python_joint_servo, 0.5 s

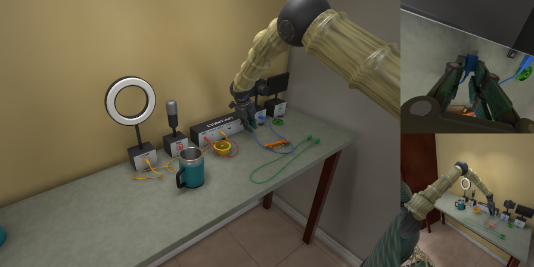R joints 121 -7 -19 78 -1 -43 -5, 893 -379 55, 2 -35 -94, 4 -94 35, 18. Torso joints 641. Base. Camera 147 355 624, 74 -44 -51, -53 -85 -4
arm.servo_j([2.114, -0.129, -0.329, 1.361, -0.017, -0.744, -0.090])
arm.gripper.move(0.018)
torso.move(0.641)
base.move(0.000, 0.000, 0.000)

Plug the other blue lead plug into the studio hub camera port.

arm.servo_j([2.109, -0.134, -0.329, 1.347, -0.013, -0.755, -0.080])
arm.gripper.move(0.000)
